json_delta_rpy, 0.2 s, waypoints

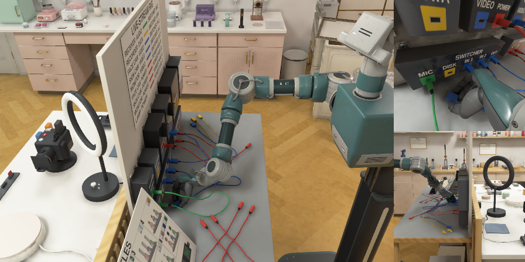R 652 -7 14, 41 28 -87, 58 -81 1, 21, tips 21 17 124, 21 60 125, 5 46 118, -10 40 66, -21 39 60. Base. Camera 576 896 972, 0 -81 -58, -100 3 -3

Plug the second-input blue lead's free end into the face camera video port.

{"arm": {"position": {"x": 0.5, "y": 0.0, "z": -1.6}, "rotation": {"roll": 0.1, "pitch": 0.0, "yaw": 0.0}, "thumb": {"thumb_x": -0.2, "thumb_y": -0.1, "thumb_z": 0.0}, "index": {"index_x": 0.0, "index_y": -0.2, "index_z": -0.1}, "middle": {"middle_x": -0.5, "middle_y": 0.1, "middle_z": -0.4}, "ring": {"ring_x": 0.3, "ring_y": -0.2, "ring_z": -0.6}, "little": {"little_x": -0.1, "little_y": -0.3, "little_z": -0.4}}}
